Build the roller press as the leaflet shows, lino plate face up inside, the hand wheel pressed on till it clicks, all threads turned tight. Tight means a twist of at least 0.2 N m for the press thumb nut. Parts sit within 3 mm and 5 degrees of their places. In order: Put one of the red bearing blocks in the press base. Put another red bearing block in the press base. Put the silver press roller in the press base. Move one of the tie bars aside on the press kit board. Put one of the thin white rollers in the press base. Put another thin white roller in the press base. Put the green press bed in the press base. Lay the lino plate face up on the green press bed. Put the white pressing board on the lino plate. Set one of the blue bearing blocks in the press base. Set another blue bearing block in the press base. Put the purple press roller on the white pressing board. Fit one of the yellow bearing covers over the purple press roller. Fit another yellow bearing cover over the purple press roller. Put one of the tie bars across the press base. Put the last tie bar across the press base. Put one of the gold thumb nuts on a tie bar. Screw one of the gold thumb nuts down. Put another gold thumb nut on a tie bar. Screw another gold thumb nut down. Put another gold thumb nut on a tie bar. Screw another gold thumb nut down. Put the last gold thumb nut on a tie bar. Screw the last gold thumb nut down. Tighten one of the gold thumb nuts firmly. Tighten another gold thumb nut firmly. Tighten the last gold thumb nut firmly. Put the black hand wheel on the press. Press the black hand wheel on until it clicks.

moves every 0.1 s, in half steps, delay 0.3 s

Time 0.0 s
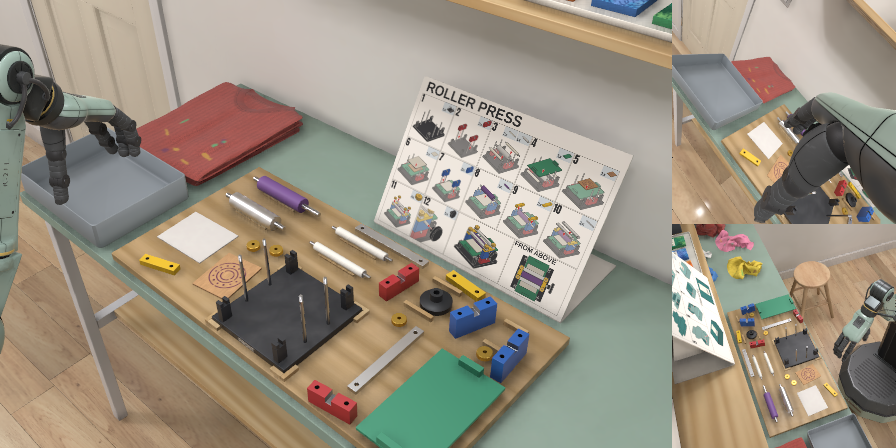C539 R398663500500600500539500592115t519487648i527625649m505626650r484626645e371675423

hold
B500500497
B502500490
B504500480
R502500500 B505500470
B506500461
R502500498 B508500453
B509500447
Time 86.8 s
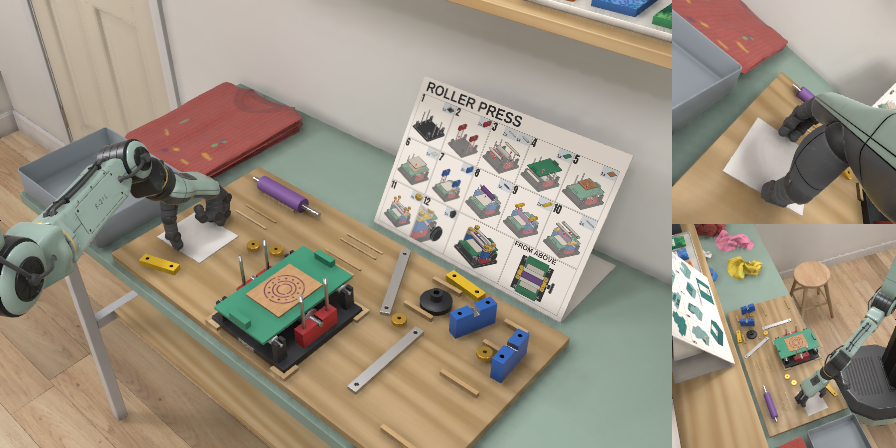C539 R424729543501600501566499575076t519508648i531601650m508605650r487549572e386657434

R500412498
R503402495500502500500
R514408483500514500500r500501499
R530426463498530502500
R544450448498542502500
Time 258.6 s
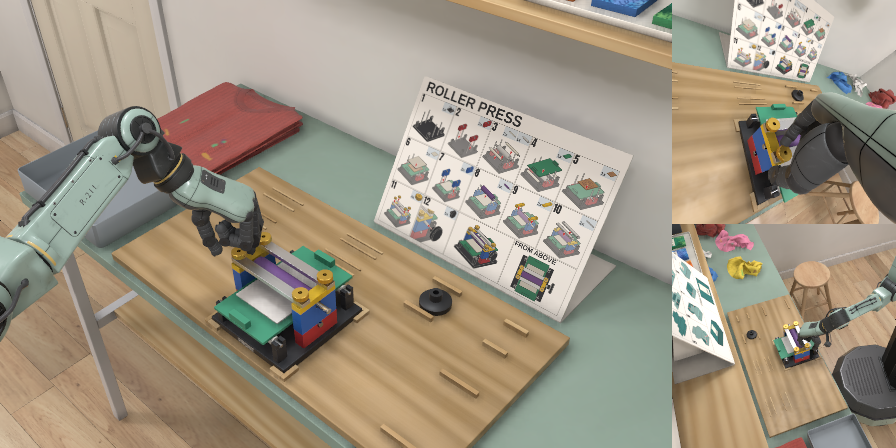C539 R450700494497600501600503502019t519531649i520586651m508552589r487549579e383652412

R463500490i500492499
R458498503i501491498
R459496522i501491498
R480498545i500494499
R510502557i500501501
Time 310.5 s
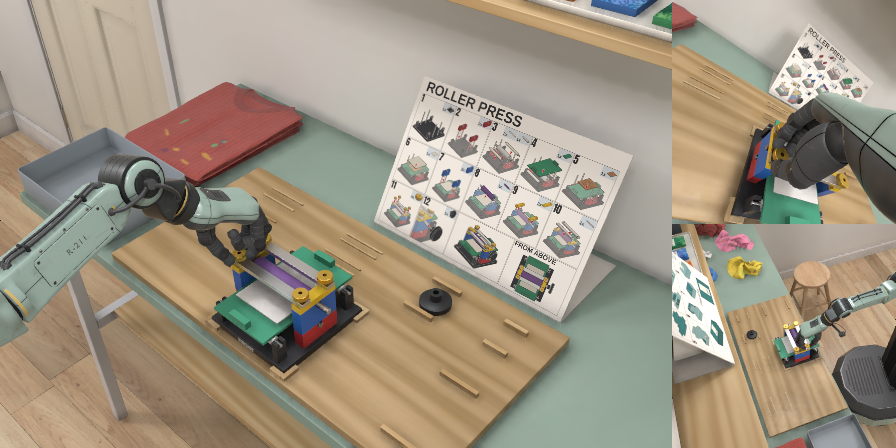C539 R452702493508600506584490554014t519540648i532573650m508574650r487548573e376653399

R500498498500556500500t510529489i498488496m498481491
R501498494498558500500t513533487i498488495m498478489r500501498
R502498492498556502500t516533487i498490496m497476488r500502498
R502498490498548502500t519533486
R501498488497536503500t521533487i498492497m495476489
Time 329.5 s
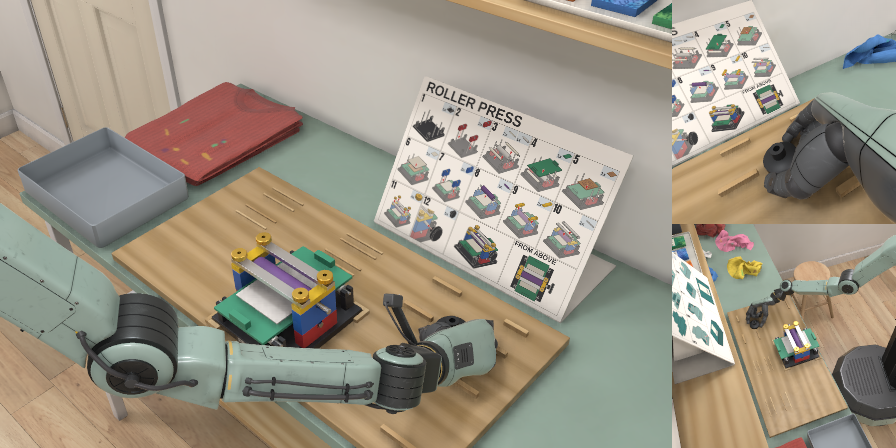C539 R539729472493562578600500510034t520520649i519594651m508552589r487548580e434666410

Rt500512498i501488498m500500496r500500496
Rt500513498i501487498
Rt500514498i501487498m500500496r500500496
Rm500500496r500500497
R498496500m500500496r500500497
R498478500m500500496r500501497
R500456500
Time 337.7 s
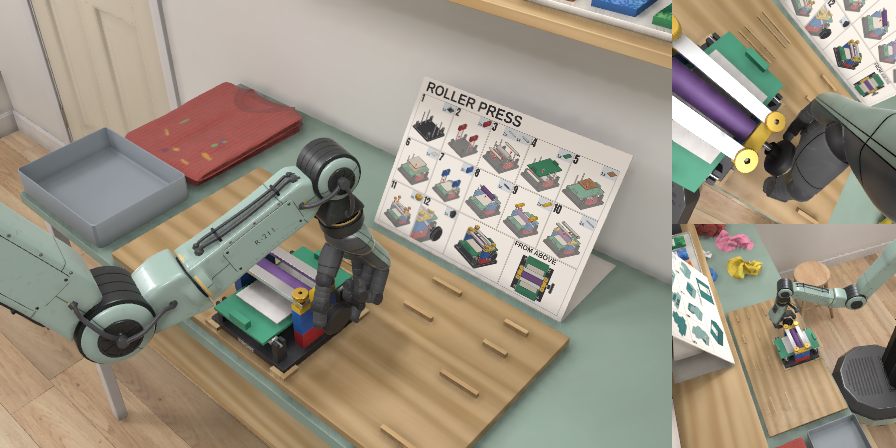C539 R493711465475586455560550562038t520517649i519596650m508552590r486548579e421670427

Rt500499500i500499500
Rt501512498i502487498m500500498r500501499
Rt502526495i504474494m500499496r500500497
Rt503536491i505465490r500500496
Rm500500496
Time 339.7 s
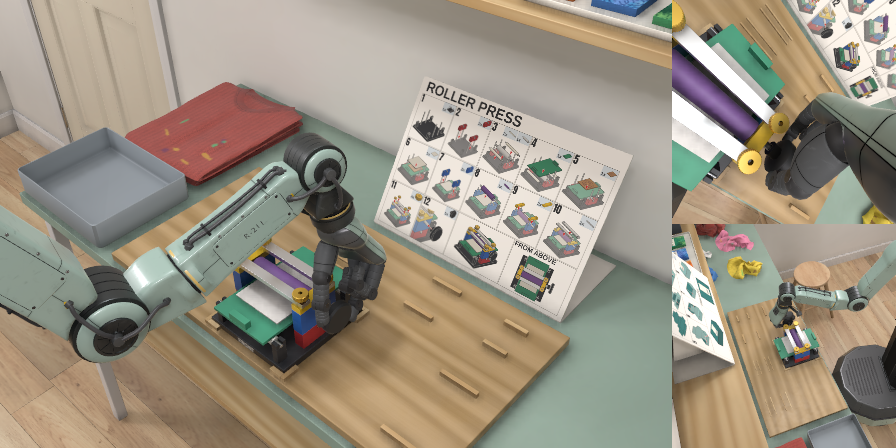C539 R493711465484584448563550560031t520522649i519590650m508555575r486551568e418671428

R492500509
R492500509
R492500509
R490500508
hold
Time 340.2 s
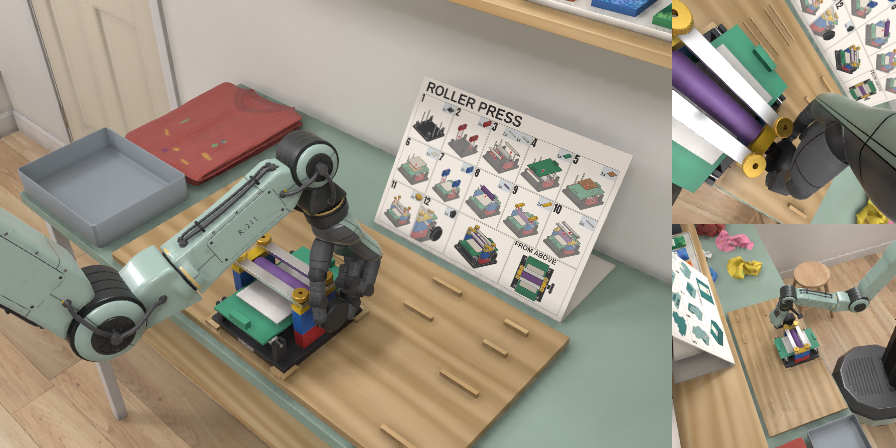C539 R492710466485583446563550560031t519522649i519590650m508555575r486551568e417671429

hold
R498500502
R502500498
R505500495
R508500493
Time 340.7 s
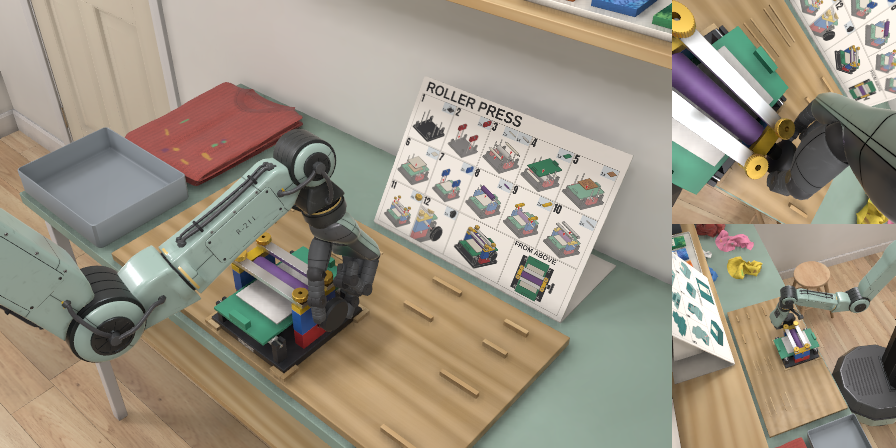C539 R491710467485583446563550559031t518522648i519590650m508555575r486551568e417671429

R508500493
R505500495
R505500495
hold
hold
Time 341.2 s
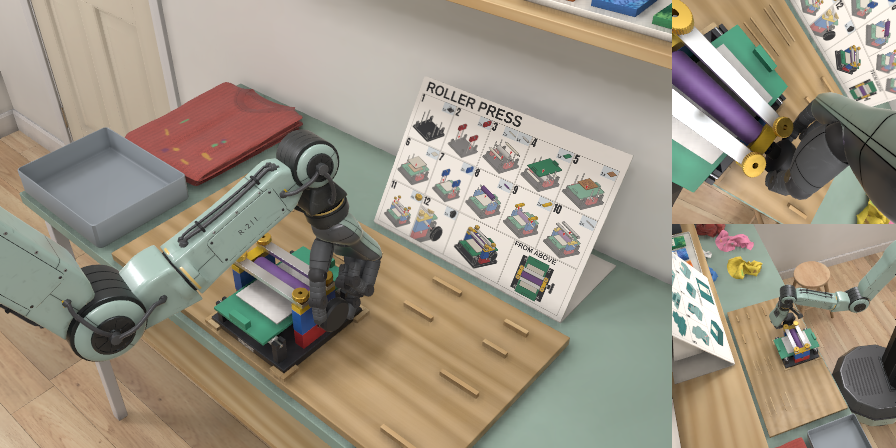C539 R492710466485583446562550560031t520522649i519590650m508555575r486551568e418671429

R500500498
R498500502
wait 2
R500500502
Rt501527494i504472494r500501500
Rt500509499i501490499r500501500
Rt501500500i500501500r500499500
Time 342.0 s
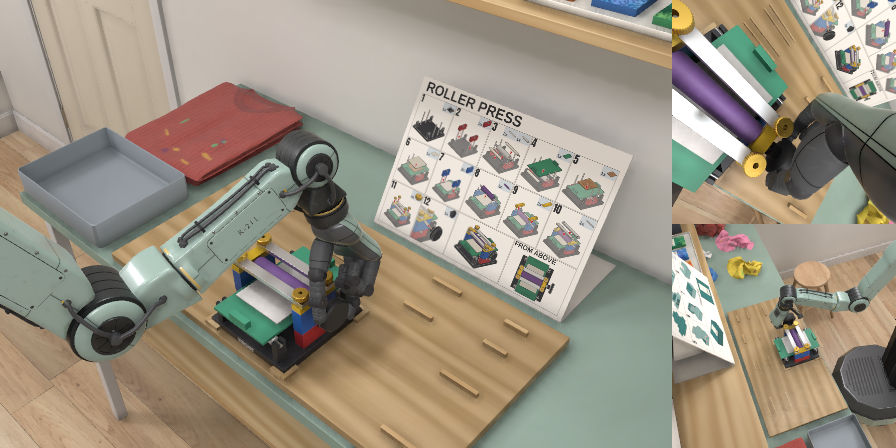C539 R492710466485583446563550560031t520522649i519590650m508555575r486551568e417671429

Rt501499500r500499500
Ri500501500
Rt501500500
Rt500498500i500502500
Rt500493500i500506500m500499504r500499503
Rt501492500i501509500m500498508r500499506
Rt500495500i500505500m500498509r500497508
Rt500499500i500501500m500499508r500499507
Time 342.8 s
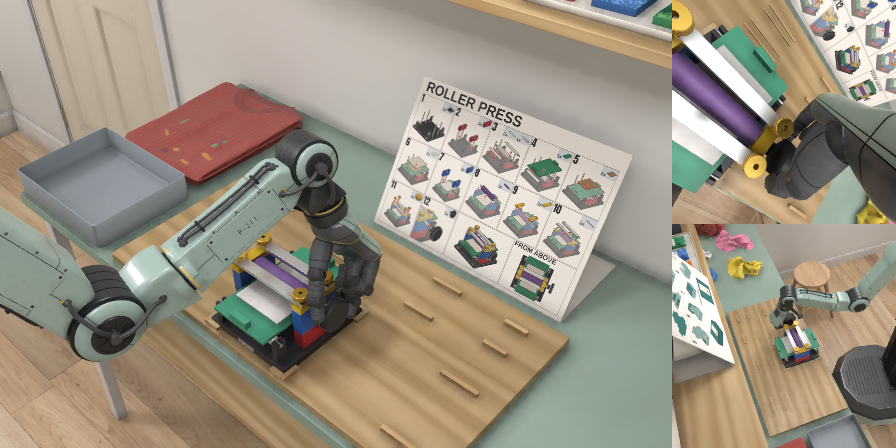C539 R492710466485583446563550560036t519518649i519593650m508554576r486551568e417671429

Rt500501500m500500506r500500506
R500498500
R502486509t500501500r500500502
R505470517m500500501
R508454520500500498500
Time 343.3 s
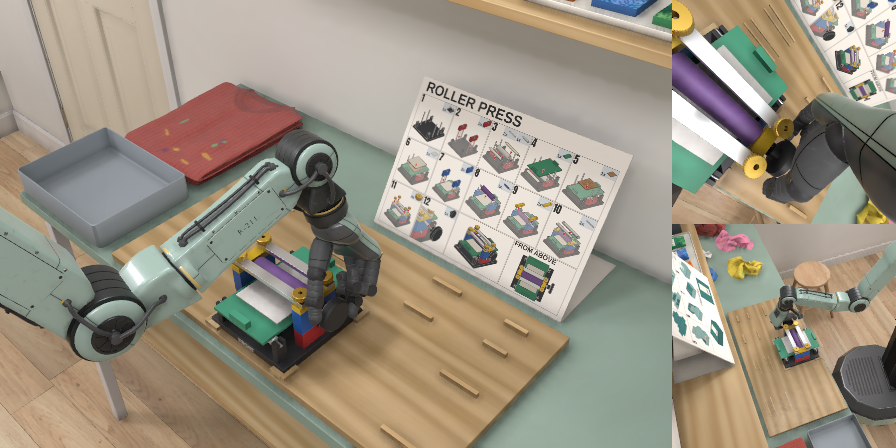C539 R492710466485583446563550560044t520513649i519599650m508552588r486549578e417671429

R513444515503500497500
R521430498508500493500
R527422479510500490500
R529422469513500488500
R527428469510500490500
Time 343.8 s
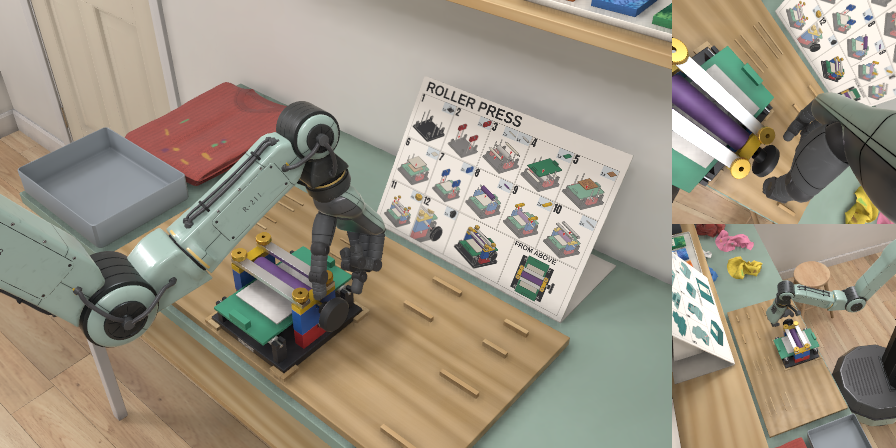C539 R494699470487584448564547561043t520513649i519599650m508552589r486548579e421668432

R521444476508500493500
R515462485505500495500
R508482493
hold
hold
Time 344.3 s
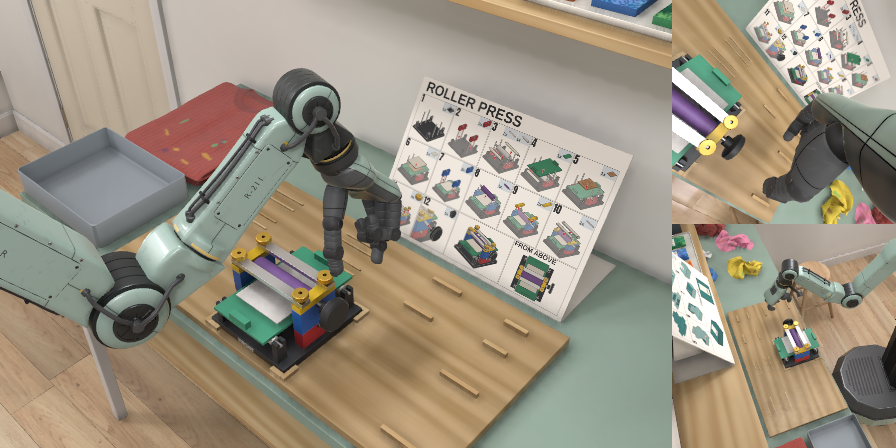C539 R501681463496590457568535565043t520513649i519599650m508552589r486548579e426667430

R500500500
hold
hold
hold
hold
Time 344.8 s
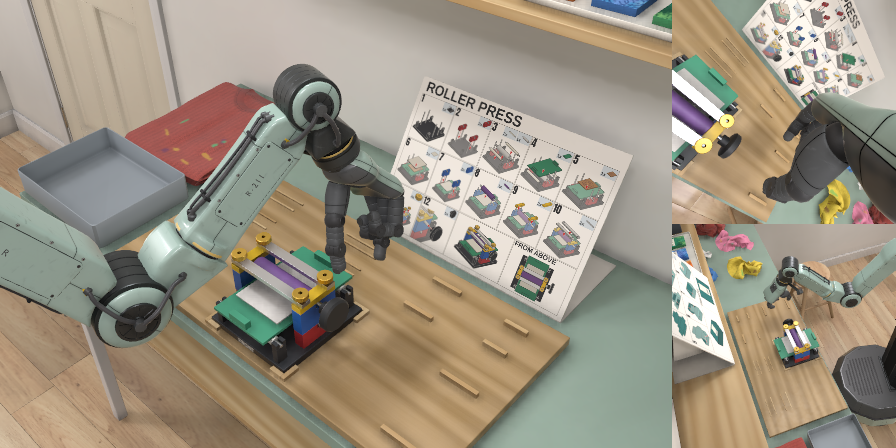C539 R502680463496590457568534565043t520513649i519599650m508552589r486548579e427666430

hold
hold
hold
hold
hold
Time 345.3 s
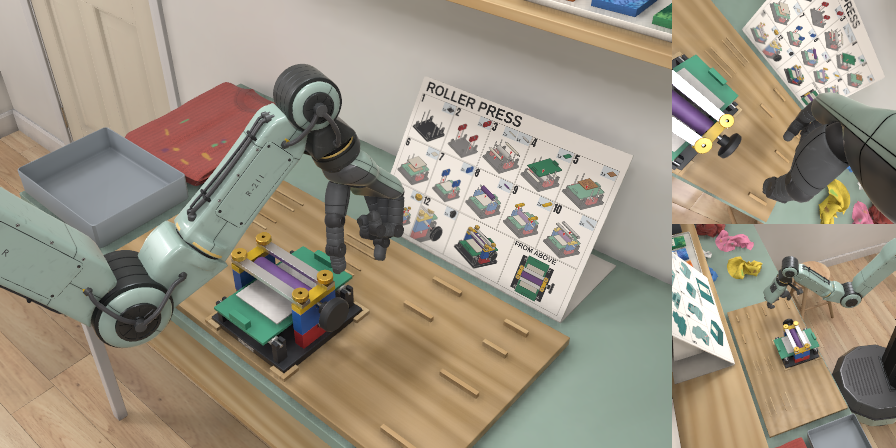C539 R502680463496590457568534565043t520513649i519599650m508552589r486548579e427666430

done
